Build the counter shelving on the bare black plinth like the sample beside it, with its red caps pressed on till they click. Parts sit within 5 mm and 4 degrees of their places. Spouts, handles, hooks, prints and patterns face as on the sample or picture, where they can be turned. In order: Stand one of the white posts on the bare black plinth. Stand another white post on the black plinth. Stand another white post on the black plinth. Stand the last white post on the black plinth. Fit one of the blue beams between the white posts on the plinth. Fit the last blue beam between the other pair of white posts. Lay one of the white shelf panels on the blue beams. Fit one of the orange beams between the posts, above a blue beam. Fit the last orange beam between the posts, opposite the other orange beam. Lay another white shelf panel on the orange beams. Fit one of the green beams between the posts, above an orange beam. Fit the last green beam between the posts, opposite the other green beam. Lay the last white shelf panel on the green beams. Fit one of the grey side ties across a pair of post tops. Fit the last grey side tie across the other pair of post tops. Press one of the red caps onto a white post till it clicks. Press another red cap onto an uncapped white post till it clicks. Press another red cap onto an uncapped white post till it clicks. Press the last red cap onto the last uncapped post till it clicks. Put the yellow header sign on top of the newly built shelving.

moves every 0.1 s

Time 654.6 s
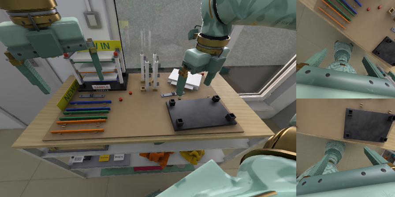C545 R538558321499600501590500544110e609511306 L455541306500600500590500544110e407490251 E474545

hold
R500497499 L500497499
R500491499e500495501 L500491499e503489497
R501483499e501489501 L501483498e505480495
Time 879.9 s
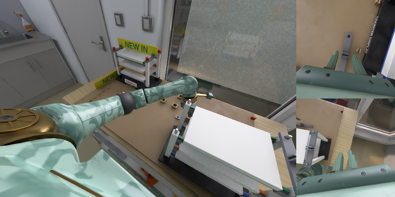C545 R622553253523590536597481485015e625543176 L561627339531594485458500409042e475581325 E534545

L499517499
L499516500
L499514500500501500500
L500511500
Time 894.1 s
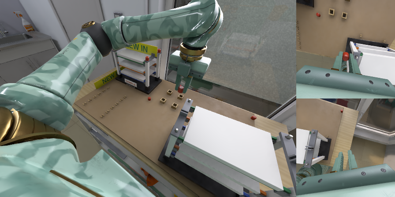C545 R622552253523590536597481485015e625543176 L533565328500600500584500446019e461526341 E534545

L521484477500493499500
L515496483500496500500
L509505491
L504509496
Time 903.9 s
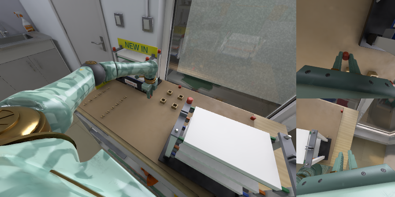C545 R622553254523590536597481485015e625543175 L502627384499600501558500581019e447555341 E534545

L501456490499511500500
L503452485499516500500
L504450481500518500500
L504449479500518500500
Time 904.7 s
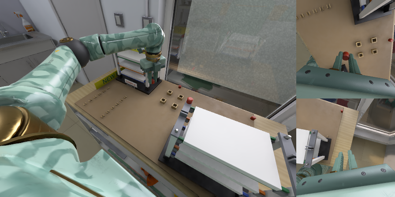C545 R622553254523590536597481485015e625543175 L506584368500600501590499543019e438536342 E534545

L505453472499518501500
L506455468500518501500
L507461462500519500500
L508467457499519500500
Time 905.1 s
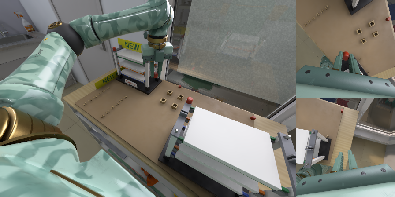C545 R622553254523590536597481485015e625543176 L509566353501600501599499516019e438526341 E534545

L509475453499518500500
L510482450499518500500
L511489447499519500500
L511494446499518501500
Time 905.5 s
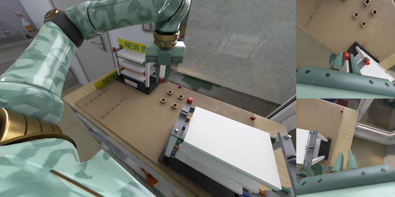C545 R622553254523590536597481485015e625543176 L513559331501600501599499489019e442519340 E534545

L511497446499518501500
L511499446499518500500e525494499
L511501446499518500500e528496499
L511502446499518500500e532496498
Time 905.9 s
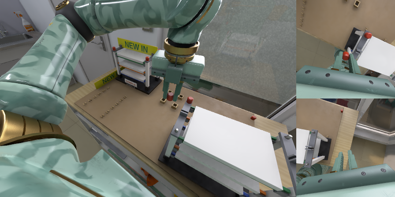C545 R622552253523590536597481485015e625543176 L518558308501600501593500462019e452515339 E534545

L510505452499515500500e532498497
L507509460499511500500
L505512472499506500500
L503512484
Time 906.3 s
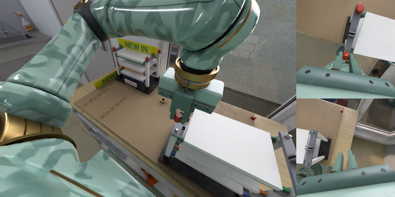C545 R622552253523590536597481485015e625543176 L521562293500600500587500450019e464514338 E534545

L502512491
L501510494
L500509497
L500507499
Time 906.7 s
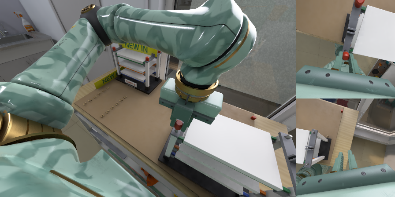C545 R622552253523590536597481485015e625543176 L522567291501600500587499450019e467517338 E534545

hold
hold
hold
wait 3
L500503500
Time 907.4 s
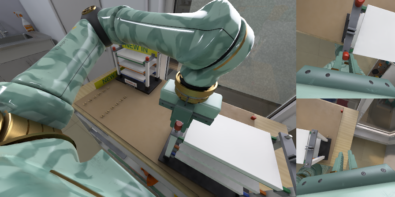C545 R622552253523590536597481485015e625543176 L522567291501600500587499450019e467517338 E534545

L500505500
L500506500500501499500
L500505499
L499504499500500500500
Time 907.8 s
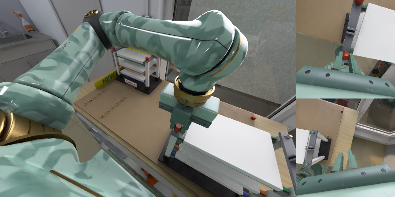C545 R622552253523590536597481485015e625543176 L522569291502600500586498450019e467519339 E534545

L499504500
L500504500e501507501
L500504500
hold
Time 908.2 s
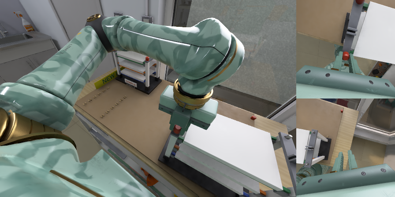C545 R622552253523590536597481485015e625543176 L522572291501600500587499450019e467521339 E534545

hold
hold
L500502499
L500504500
L499506500
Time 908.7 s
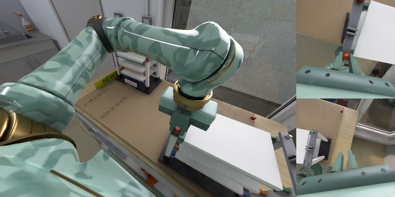C545 R622552253523590536597481485015e625543176 L522572291501600500586499450019e468522339 E534545

L499507500
L499509500
L499512500
L500513500
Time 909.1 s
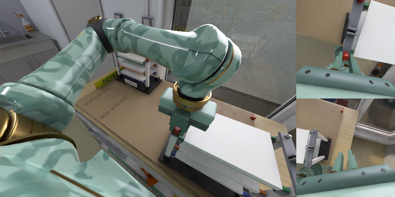C545 R622552253523590536597481485015e626543176 L522573291502600500587499450020e468523339 E534545

L500513500
L499512500
hold
hold
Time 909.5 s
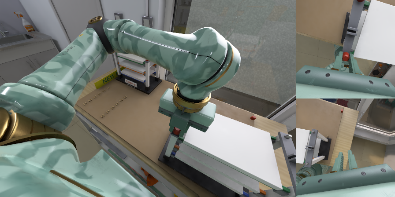C545 R622552254523590536597481485015e626543176 L522574291502600500586499450019e468523340 E534545

L500507501
L500503501
L499501500
L499499500
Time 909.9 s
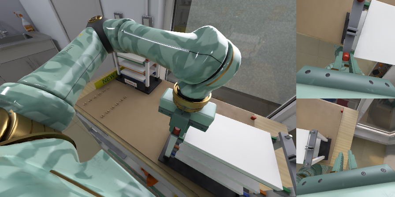C545 R622552253523590536597481485015e625543176 L522573291501600500586499450019e468522339 E534545

hold
hold
L500499500500500500520
hold
hold
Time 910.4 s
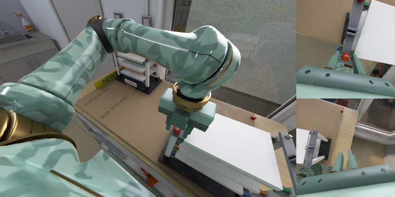C545 R622552253523590536597481485015e625543176 L522573291501600500586499450039e467522339 E534545

hold
L499495499
L499487499
L500479500e499488497
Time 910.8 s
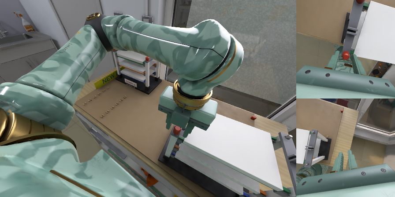C545 R622552253523590536597481485015e625543176 L522571291501600500586499450039e467520339 E534545

L499473502501502499500
L496472510503506498500
L493474523505512497500
L489479535507517497500
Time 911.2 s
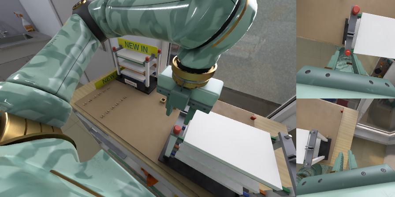C545 R622552253523590536597481485015e625543176 L520559296505600504581498441039e461514338 E534545

L486486544509519497500e468510506
L485491550511520497500e466519507
L485496551511520497500
L485498552511520498500
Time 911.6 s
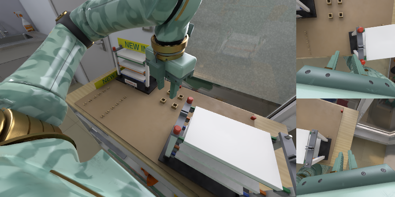C545 R622552253523590536597481485015e625543176 L514554317512598516561505421039e446521341 E534545

L484499552512520498500
L484499551513519499500e468522498
L484499551514519500500
L486499547512517500500
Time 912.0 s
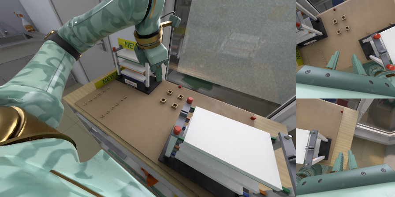C545 R622553254523590536597481485015e625543176 L507554339520594528535520409039e432532340 E534545

L489500539510513501500
L491500530507509501500
L493500522504504500500
L496500513
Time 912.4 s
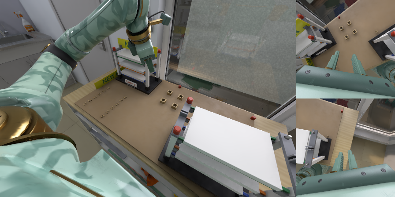C545 R622553253523590536597481485015e625543176 L503554353524591534522529407039e427539339 E534545

L498500505
hold
hold
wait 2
R500501500 L500501500
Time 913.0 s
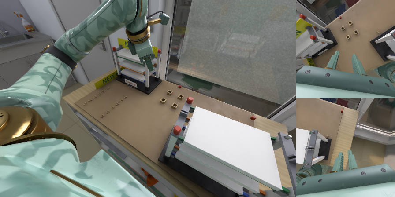C545 R622553254523590536597481485015e625543176 L502554355524591535522530407039e426540339 E534545

R500505500e501506502 L500505500e498501500
R500510500e502511502 L500511500e496502500
R500515501e502515502 L500516500e495505501
R500519500e502519501 L501520500e496510502
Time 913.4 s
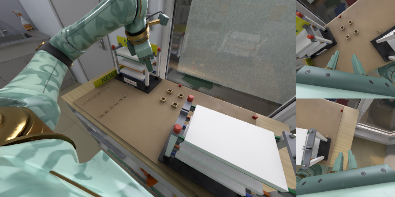C545 R621553253523590536597481485015e625543175 L501554354524591535522530407039e424537338 E534545

R500524500e502522500 L500524500e497516502
R500527500e502523499 L500527500499500500500e497518502
R500528500499500500500e501523498 L500528500e497520503
R500522500e502519499 L499522500e498517503
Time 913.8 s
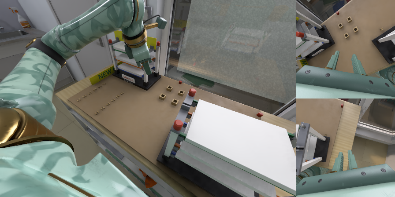C545 R619555250523591535597481485015e624543171 L500557351524591534522529407039e420535336 E534545

R500519500e502518500 L499519500e499516503
R500519499e502519500 L500519500e500517504
R500519500e502520500 L500519500e500518504
R500519500e502518500 L500519500e500517504
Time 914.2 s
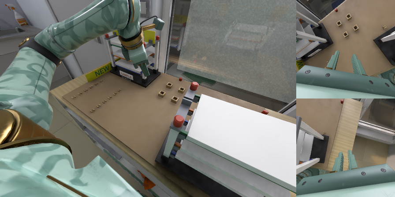C545 R617554247523591535597481485015e623543168 L498556348524591534522529407039e418534334 E534545

R500520500e502518499 L500520500e500517504
R500521499500500501500e502520499 L499521499500500501500e500519504
R500519500e502519500 L500519500e500518504
R500517500e501516499 L500518500e500516504
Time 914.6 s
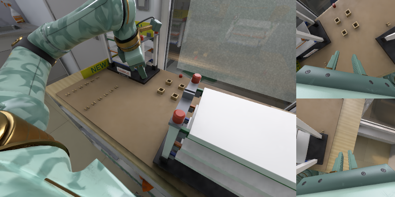C545 R615554243523591535597481485015e621542165 L495556345523591534522530407039e415532333 E534545

R499516499e501513498 L499517499e499516503
R499517499e501514498 L499517499e499516504
R500519500e501516498 L500519500e500518504
R500518500e500514497 L500518500e500517504
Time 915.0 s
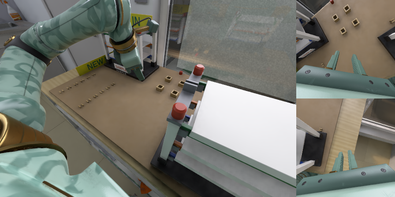C545 R613554240523591535597481485015e619540161 L493556341523591534522530407039e413532331 E534545

R499515499e500511497 L499514500e500515504
R499517499e498509494 L499517499e499517504
R500517499e497507492 L500517499e500516504
R500516499e494500489 L500517499e500516504
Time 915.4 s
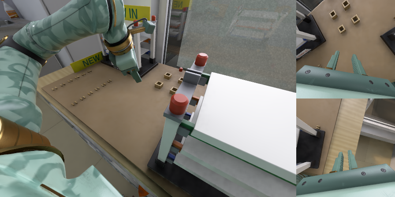C545 R610554236523591535597481485015e616536155 L490555338523591534522530407039e411530329 E534545

R499515499501500499500e491496487 L499515499e499516503
R499511499e492498490 L499511499e499513503
R499506499e495501495 L499506499e500510503
R499502499 L499501499501500500500
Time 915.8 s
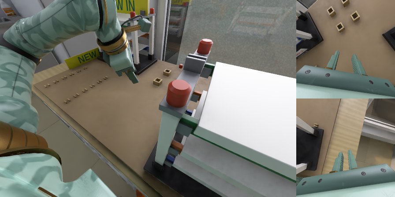C545 R608552233524590536597480485015e611528148 L488553334524591535522530407039e409529327 E534545

hold
hold
hold
hold
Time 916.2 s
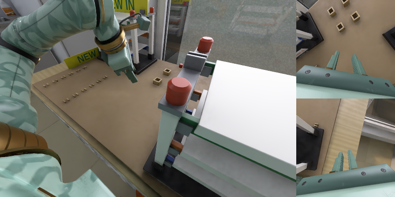C545 R608551233524590536597480485015e611527147 L488553334524591535522530407039e408529327 E534545

E497499
R500499499 L500500499 E481492
E454481
E421468
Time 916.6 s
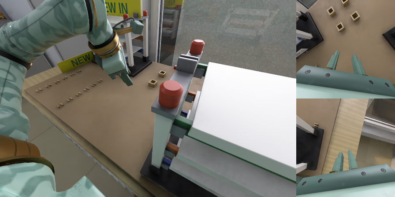C543 R607552240521590537598481492015e616528155 L480553332521591537529530409039e402529320 E530543

E390457
E367447
E352441
E348439
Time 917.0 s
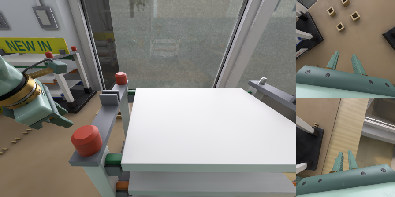C531 R588556291499590543588481543015e638532222 L431558306499591542571530436039e370534256 E500531

E355442
E372449
E398460
E432473
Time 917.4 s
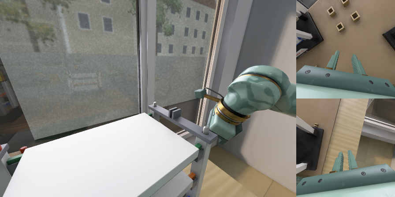C518 R539562327476590535550481584015e619538297 L400563254476591535594530485039e376539178 E467518

hold
hold
hold
hold
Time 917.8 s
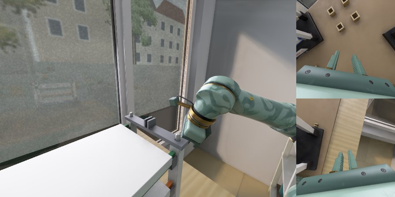C515 R526563331472590532539481590015e609539312 L397565241472591532595530497039e383540163 E459515

hold
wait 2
R493501506e480533527
R484502512499499501500e462550541
R472504520498497502500
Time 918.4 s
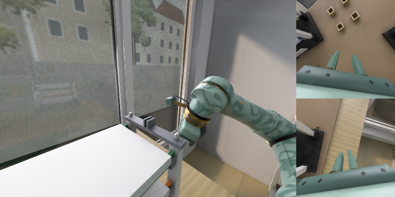C515 R524563333471590532539481590015e601550321 L397564241472591532595530497039e383540163 E459515

R464503524498495503530
R458503527498494504500
R455505531498494504500
R454505532498494504500
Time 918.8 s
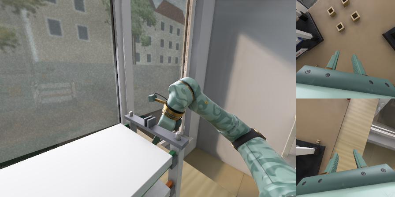C515 R505564345464590525532487594045e583558331 L397564241472591532595530497039e383540163 E459515

R455504531498494505500
R456503531498494505500
R455504532499494505500
R454505532499494505500
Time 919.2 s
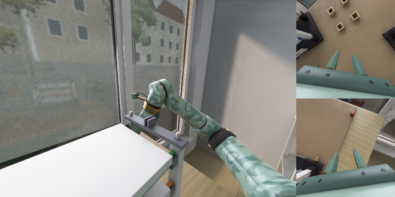C515 R486566359456588517524493597045e566562337 L397564241472591532595530497039e383540163 E459515

R454504532498494506500
R455504531498494506500e462496504
R456504531499495506500
R456503532499495506500
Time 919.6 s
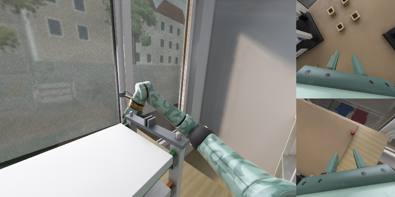C515 R466567373448585510515498599045e548560339 L397564241472591532595530497039e383540163 E459515

R456505532499495506500
R461509528499495505500
R468512522500496504500
R479513515
